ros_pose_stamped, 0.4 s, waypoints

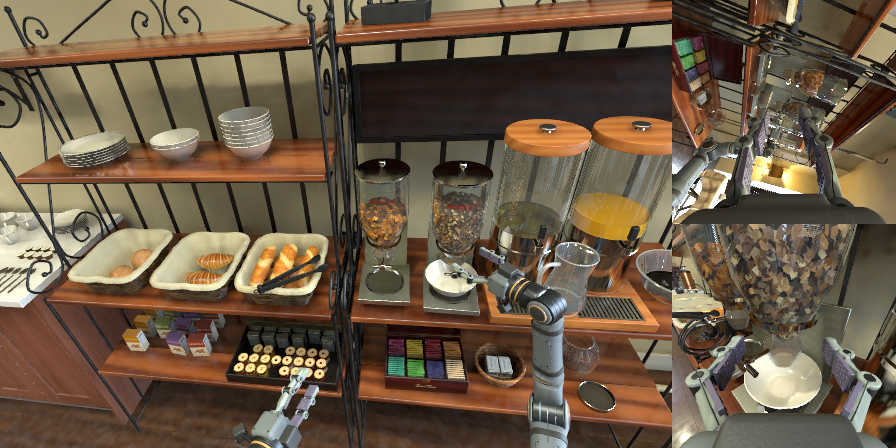R 530 -509 1113, 100 -5 -1, -5 -100 0, 98. L 514 39 1080, 49 -87 -7, 33 11 94, 40. Camera 57 215 1797, 70 -45 -55, -59 -80 -9
right_pose: {position: {x: 0.5296, y: -0.5092, z: 1.1129}, orientation: {x: 0.709, y: -0.020, z: 0.704, w: 0.017}}
right_gripper: {position: 0.0975}
left_pose: {position: {x: 0.5135, y: 0.0387, z: 1.0803}, orientation: {x: 0.664, y: 0.308, z: 0.055, w: 0.679}}
left_gripper: {position: 0.0403}

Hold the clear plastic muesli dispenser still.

right_pose: {position: {x: 0.5965, y: -0.5099, z: 1.1130}, orientation: {x: 0.707, y: 0.029, z: 0.707, w: -0.025}}
right_gripper: {position: 0.0944}
left_pose: {position: {x: 0.5134, y: 0.0389, z: 1.0802}, orientation: {x: 0.664, y: 0.307, z: 0.055, w: 0.679}}
